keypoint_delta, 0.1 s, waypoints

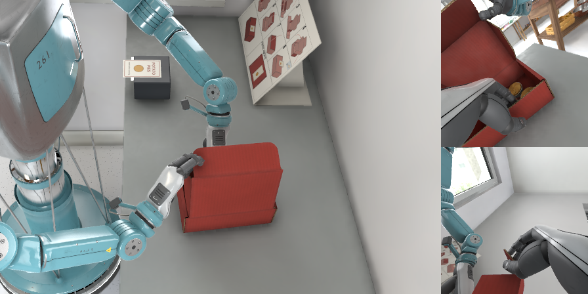R 40 941 663, 60 31 74, 27 -95 19, 13, tips 19 35 124, 22 64 126, 4 62 125. L 89 1123 784, -9 100 -1, -19 0 98, 18, tips 16 -29 124, 21 -61 125, 4 -61 125. Base. Camera 1956, 9 79 61, 99 -11 0

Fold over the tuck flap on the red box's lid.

R504500501498504500500495502t498499500i500498500m500499500 L500500500502499495500499505t500497500i500503500m500503500 B500500500
